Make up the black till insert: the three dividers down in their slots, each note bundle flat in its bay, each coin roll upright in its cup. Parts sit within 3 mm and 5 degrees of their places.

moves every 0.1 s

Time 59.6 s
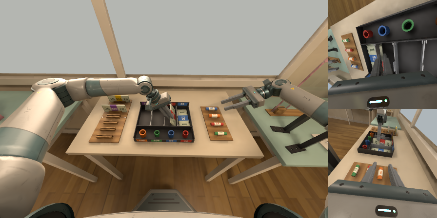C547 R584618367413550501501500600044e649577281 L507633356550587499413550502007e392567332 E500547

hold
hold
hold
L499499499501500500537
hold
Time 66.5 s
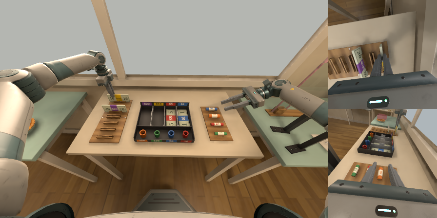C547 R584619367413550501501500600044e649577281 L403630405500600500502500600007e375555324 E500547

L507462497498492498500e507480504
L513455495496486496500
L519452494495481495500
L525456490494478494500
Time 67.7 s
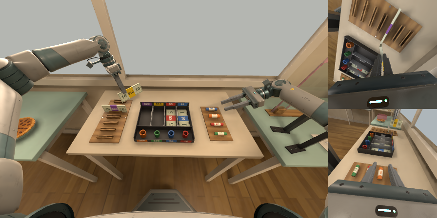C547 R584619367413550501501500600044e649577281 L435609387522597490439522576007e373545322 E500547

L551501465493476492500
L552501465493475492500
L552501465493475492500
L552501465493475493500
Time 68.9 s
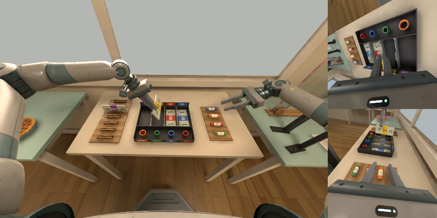C547 R584619367413550501501500600044e649577282 L484617358549587498413549505007e373549323 E500547

R499498499 L512516492
hold
hold
L499501499
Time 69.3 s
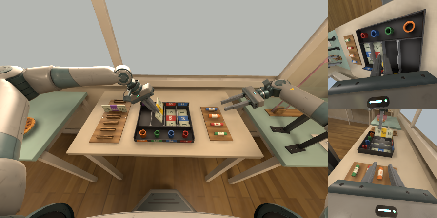C547 R584619367413550501501500600044e649577282 L486620356550587499413550502007e374552324 E500547

hold
hold
hold
L499502499
L500507499
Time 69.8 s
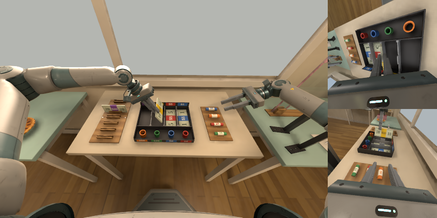C547 R584619367413550501501500600044e649577282 L486621356550587499413550502007e374552324 E500547

L500515499501500500500
L500522499
L500526499
L500527499
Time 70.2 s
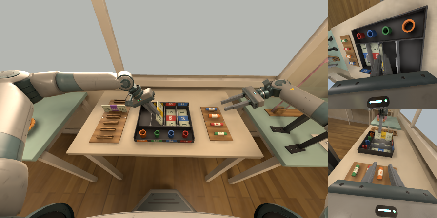C547 R584619367413550501501500600044e649577282 L486628356550587499413550502007e375555324 E500547

L500524498
L501519499
L501512499
L501507499
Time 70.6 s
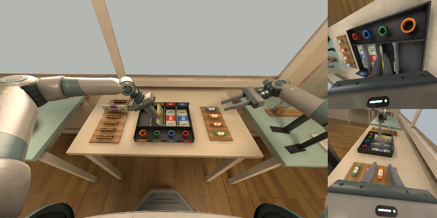C547 R584619367413550501501500600044e649577282 L487634356550587500413550502007e376560324 E500547

hold
hold
hold
L500499499500500500537
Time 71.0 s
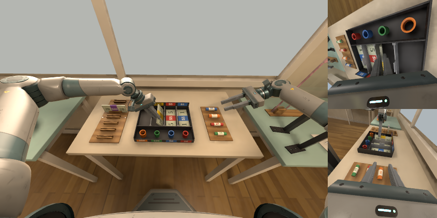C547 R584619367413550501501500600044e649577282 L487635356550587500413550502008e376560324 E500547

hold
hold
hold
L499500499e501497501
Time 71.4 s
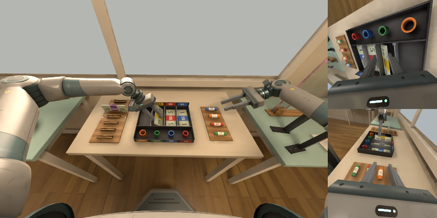C547 R584619367413550501501500600044e649577282 L487635356550587500413550502044e376560325 E500547

L498501499500500503500
L498503499500500507500
L497505499501500513500
L497507499501500517500
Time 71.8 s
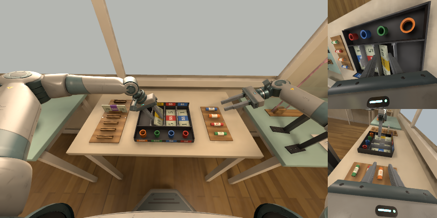C547 R584619367413550501501500600044e649577282 L487636356542591500409542502044e379557327 E500547

L496508499501500520500
L495509499501500521500
L495509500501500522500
L495509500501500521500
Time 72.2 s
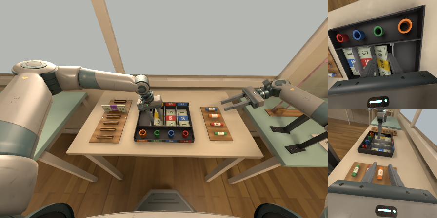C547 R584619367413550501501500600044e649577282 L485639356520598500402520502044e391551333 E500547

L496507499500500519500
L497505499500500515500
L498498499
L499490499e512489503
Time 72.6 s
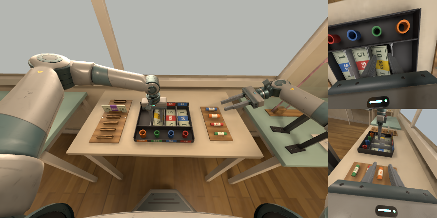C547 R584619367413550501501500600044e648577281 L484641356504600500400504502044e402548337 E500547

L498477500501501501500
L496465500501503500500
L489458502500509500500
L480458504500515500482
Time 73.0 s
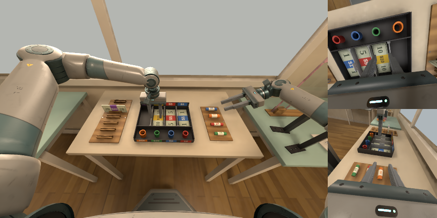C547 R584619367413550501501500600044e649577282 L483630357503600501400503508040e401541336 E500547

L469466507500520500500
L461476510500524501500
L455486511500525501500e469496486
L452492513500526501500e468499485
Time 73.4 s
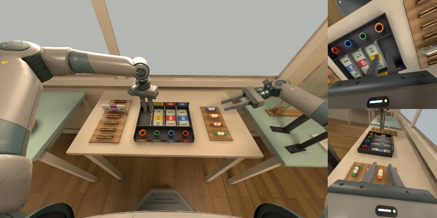C547 R584619367413550501501500600044e649577282 L471623360503600500406503533026e392538332 E500547

L451496513500526501500e467501484
L450497512501526501500
L450497512501526501500
L449497512501526501500
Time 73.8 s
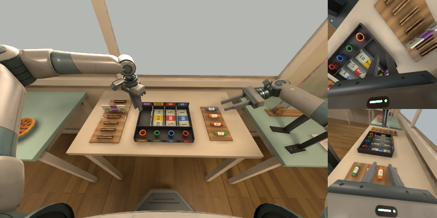C547 R584619367413550501501500600044e649577282 L455622365502600500419502559026e381538326 E500547

L449497513500526501500
L449498513500526501500
L450498513500526501500e476504483
L450497513501526500500e477504483
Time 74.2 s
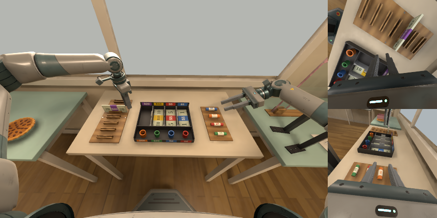C547 R584619367413550501501500600044e649577282 L439621369502600499439502580026e371540320 E500547

L450497513501526500500e478503483
L450497513501526501500e480504484
L449498512501526501500e482504485
L449498513501526501500e484504486
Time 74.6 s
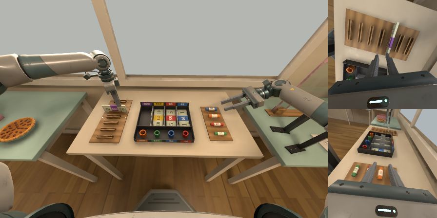C547 R584619367413550501501500600044e649577282 L423621374501600500465501594026e364541314 E500547

L450498513501526501500
L451499513501525501500
L454502511501523501500
L460505510500521501500
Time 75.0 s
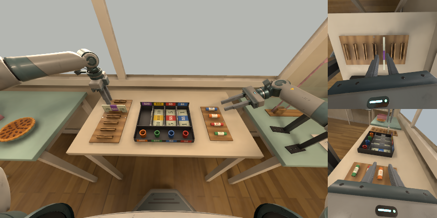C547 R584619367413550501501500600044e649577282 L408621378501600500492500600026e359542309 E500547

L472508506500515501500
L484508504
L493506501
hold
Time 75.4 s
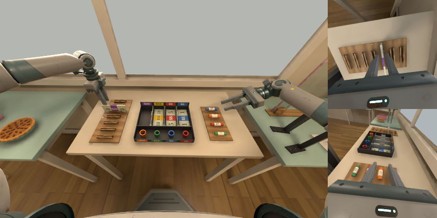C547 R584619367413550501501500600044e649577282 L402623380500600500502500600026e357544308 E500547

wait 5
L500500499
hold
hold
L500505499
